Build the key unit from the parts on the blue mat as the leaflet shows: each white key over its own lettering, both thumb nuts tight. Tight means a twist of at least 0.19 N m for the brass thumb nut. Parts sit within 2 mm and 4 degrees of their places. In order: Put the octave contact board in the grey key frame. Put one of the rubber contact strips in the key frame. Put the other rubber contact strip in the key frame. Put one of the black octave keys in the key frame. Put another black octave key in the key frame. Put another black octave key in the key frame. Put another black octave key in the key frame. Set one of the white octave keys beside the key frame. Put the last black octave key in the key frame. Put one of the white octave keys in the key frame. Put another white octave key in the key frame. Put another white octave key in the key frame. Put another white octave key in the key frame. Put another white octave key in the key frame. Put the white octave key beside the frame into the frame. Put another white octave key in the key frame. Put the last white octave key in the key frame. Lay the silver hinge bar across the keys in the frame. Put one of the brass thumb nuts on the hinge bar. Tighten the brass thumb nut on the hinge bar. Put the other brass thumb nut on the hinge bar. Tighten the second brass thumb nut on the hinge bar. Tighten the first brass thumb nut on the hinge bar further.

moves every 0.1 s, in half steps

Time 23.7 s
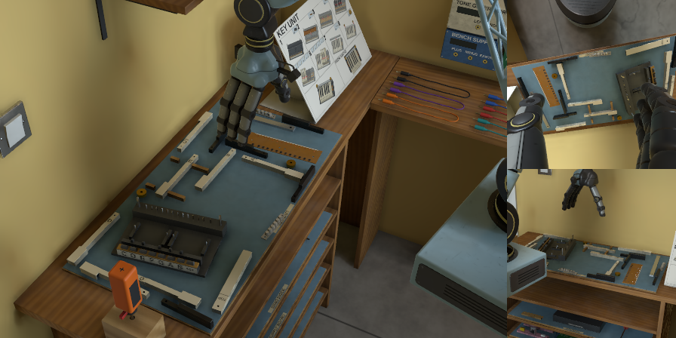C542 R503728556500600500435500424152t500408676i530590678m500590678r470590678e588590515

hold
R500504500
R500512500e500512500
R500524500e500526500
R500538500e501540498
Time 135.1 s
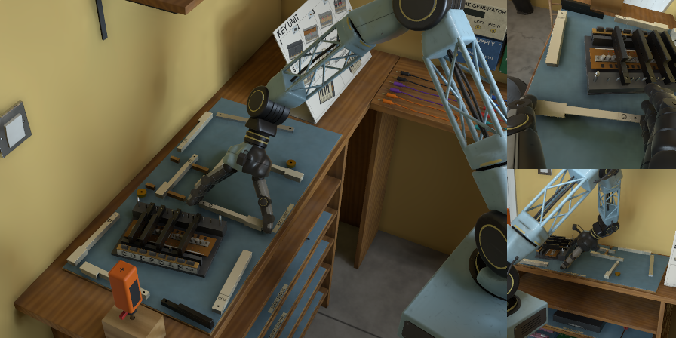C542 R485794542466574442409490540152t500399670i530594675m500596675r470598674e588660559

R498512499
R500506500
hold
hold
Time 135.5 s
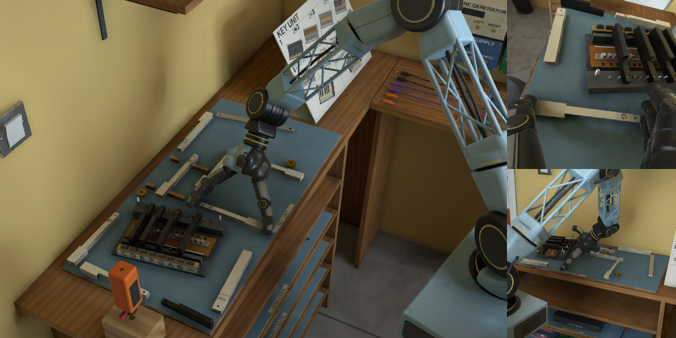C542 R485795542466574442409490540152t500399670i530594675m500596675r470598674e587662560

hold
Rt500502501r500497501
Rt500499500r500500501
Ri500501500m500501500r500501500
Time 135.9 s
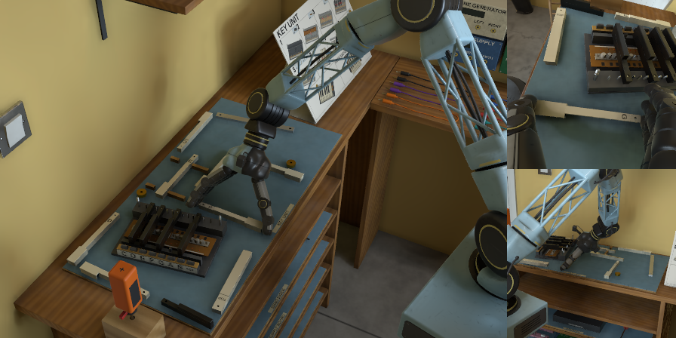C542 R485795542466574442409490540152t500398670i530594675m500596675r470600673e587661559

Rt500499499i500501499m500501499r500500499
Rt500499499i500502499m500502499r500500499
Rt500498498i500502498m500502498r500501498
Rr500502499
hold
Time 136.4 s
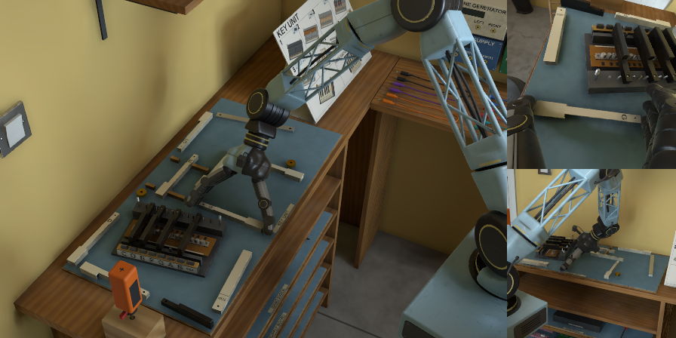C542 R485795542466574442409490540152t500396668i530597674m500598673r470601671e587662560

Rr500501500
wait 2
R500488500i500502500r500495502
R500472497t500503503i500498502m500497503r500492505
R496452486t500507505i500494504m500494505r500489506
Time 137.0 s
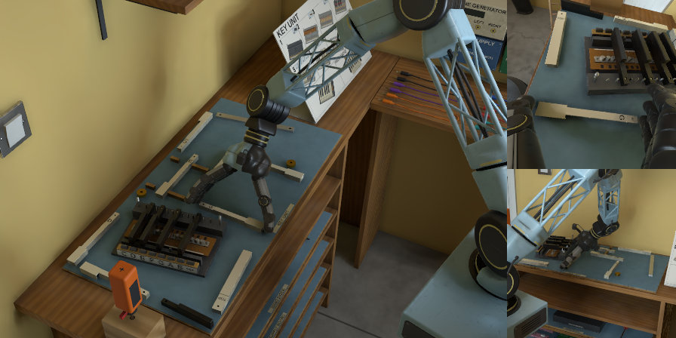C542 R485792541466574442409489540152t500396669i530597674m500598674r470597674e588660559

R491440468499498502500t500510506i500490505m500491505r500490505
R481440436496498502500t500511506i500490504m500489504r500489503
R473448405495498503500t500511504i500490502m500489502r500490501
R467468376493498502500i500490500m500489500r500490500
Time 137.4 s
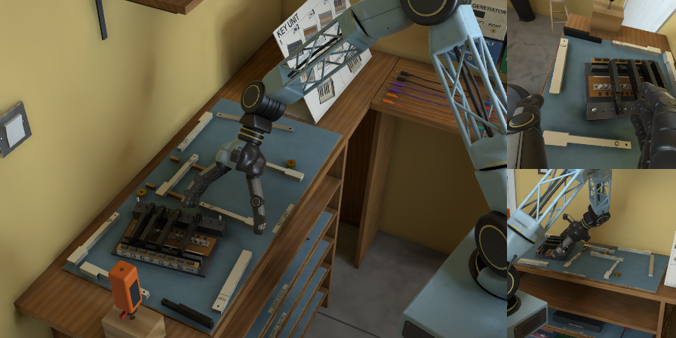C542 R481780527465572440409489540152t500409676i530584679m500584679r470583679e589653552

R460484362493500502500t500507501i500496500m500496500r500496500
R460498357492500503500t500506500i500496500m500497500r500497500
R460500357493500505500t500504500m500498500e460506479
R460502357493498505500t500503500i500497500e455510482
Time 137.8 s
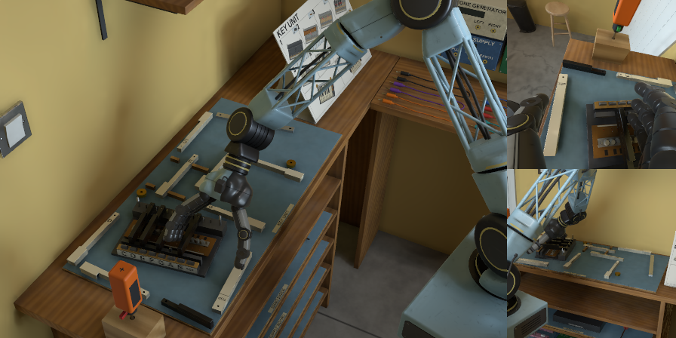C542 R473780499464568436409489540140t500415676i530579678m500579679r470579678e582652547

R460506357493498505500t500504500e451518486
R464516371492500503500t500501500i500501500e449530498
R470526392493500505500t500503501i500499500m500499500r500498500e451538505
R478530425t500501500i500500499m500500499r500500499e458538511
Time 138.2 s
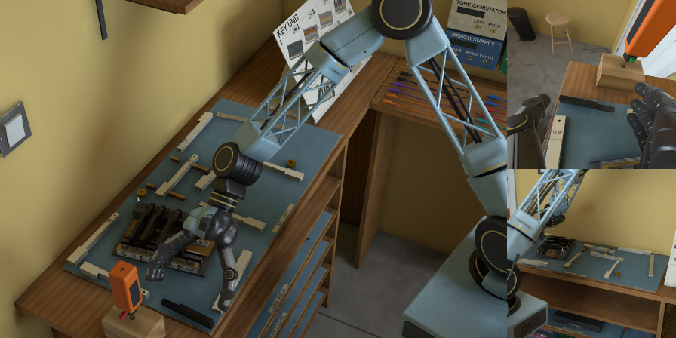C542 R465783474464565433409489539136t500418677i530578678m500578678r470577678e572657544

R486526456497500503500t500502500i500499500m500499500r500499500e473532513
R493514483t500504500i500499500m500498500r500499500
Rt500501499i500501500m500501500r500501500
R500500500m500501500r500501500
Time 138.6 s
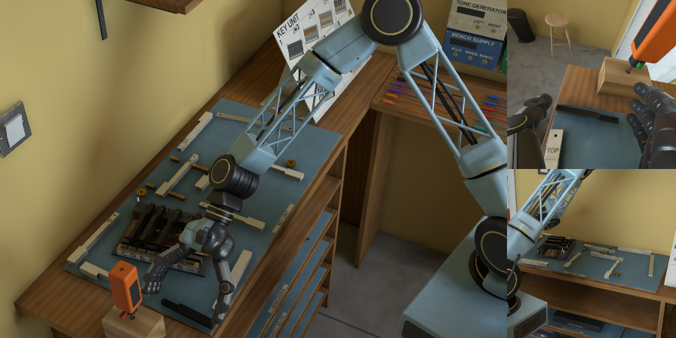C542 R464786470463564433409489539133t500421676i530578678m500577678r470577678e568661546

hold
hold
R500506500
R502514501
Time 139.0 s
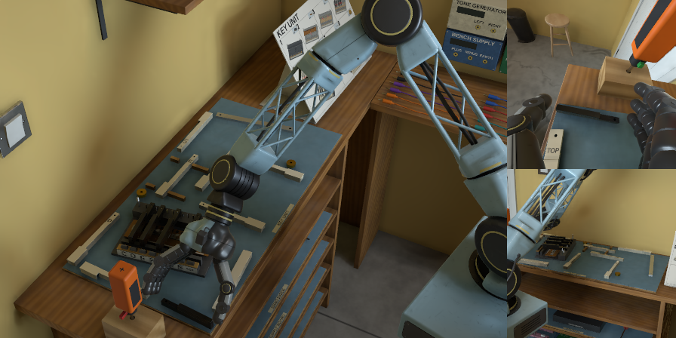C542 R464787470463564433409489539134t500420676i530578678m500578678r470578678e568662546

R502526501500502500500
R500532503
R500530500
R500522500
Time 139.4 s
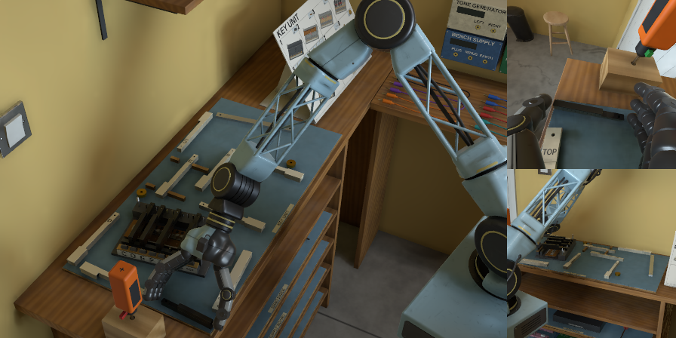C542 R464793470462564433409489540134t500420676i530578678m500578678r470578678e566666549

R501510498
hold
R500500500
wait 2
Rt500504500i500497500m500497500r500497500
Rt500505500i500495500m500495500r500495500
hold
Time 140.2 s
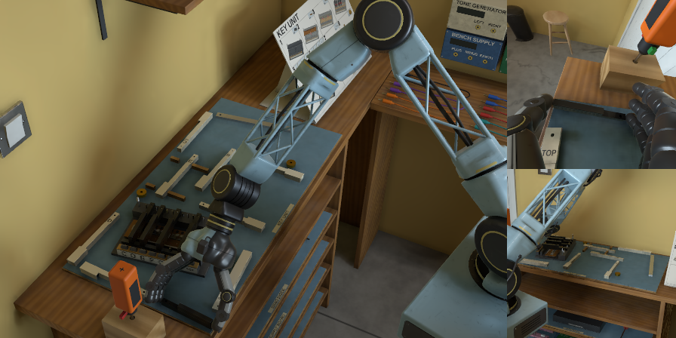C542 R464793470462564433409489540127t500424676i530575678m500574678r470575678e565667550

Rt500503500i500495500m500495500r500495500
Ri500495500m500496500r500495500
Rt500498500i500499500m500500501r500499500
Rt500502501m500500501r500499500
Ri500501500
Rt500505501i500498501m500497500r500497501
hold
Ri500498500
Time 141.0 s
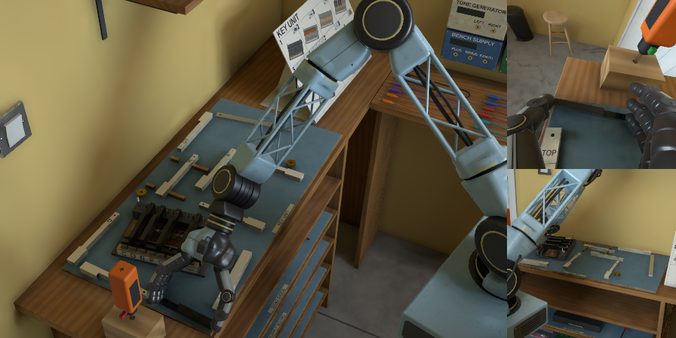C542 R464793470462564433409489540121t500426676i530570679m500570679r470573678e566667550

Rr500496501
hold
Ri500499500m500499500r500495500
Re502508510
Re506518524
Re509524532
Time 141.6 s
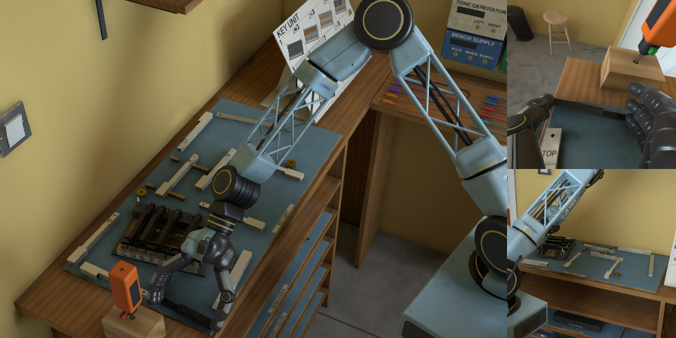C542 R464793470462564433409489540120t500426676i530569678m500569679r470573678e566669552

Re509526532
Re509526529
Re509526526
Re509526526
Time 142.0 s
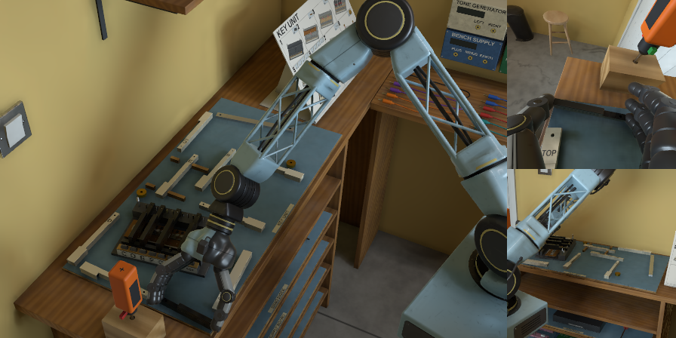C542 R464793470462564433409489540120t500426676i530569678m500569679r470573678e568674558

Re507524525
Re507524525
Re506524524
Re507524522
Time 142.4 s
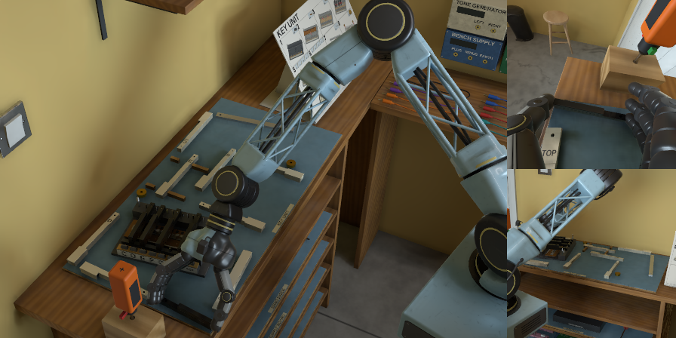C542 R464793470463564433409489540120t500426676i530569678m500569679r470573678e570678563

R499500502e507524522
Re507524522
Re506524521
Re507524519
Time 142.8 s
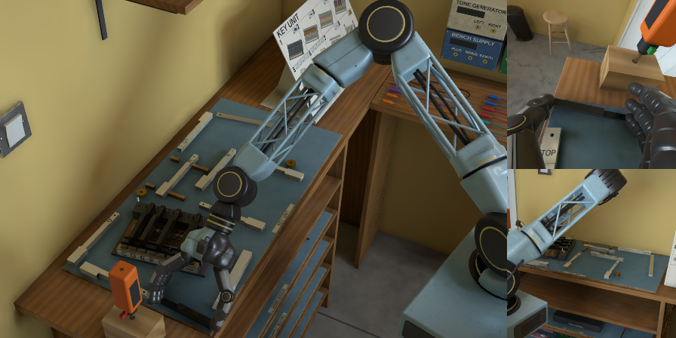C542 R464793470463564433409489540120t500426676i530569678m500569679r470573677e571683567

Re507524519
Re507524519
Rt500504500i500499500m500498500r500494501e507526519
Re507526519
